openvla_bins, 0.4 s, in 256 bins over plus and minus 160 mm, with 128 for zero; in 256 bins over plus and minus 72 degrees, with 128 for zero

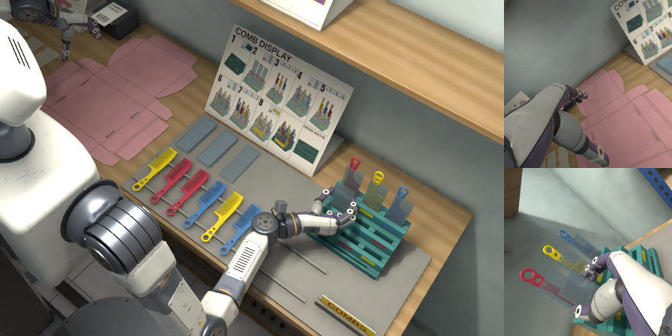R 234 79 1345, 61 -62 49, 79 51 -33, 47, tips 16 12 125, 24 74 125, 7 74 125, -10 43 56, -22 42 51. L -467 -335 1422, -4 58 81, -61 63 -48, 96, tips 15 12 123, 21 -106 124, 4 -106 125, -13 -107 122, -28 -104 102. Camera 1272, 4 -58 -81

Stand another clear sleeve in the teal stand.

121 134 121 128 128 128 182 128 116 128 128 141 128 128 141 129 128 126 130 128 127 129 128 128 128 128 128 128 255 128 128 128 128 128 128 128 128 128 128 128 128 128 128 128
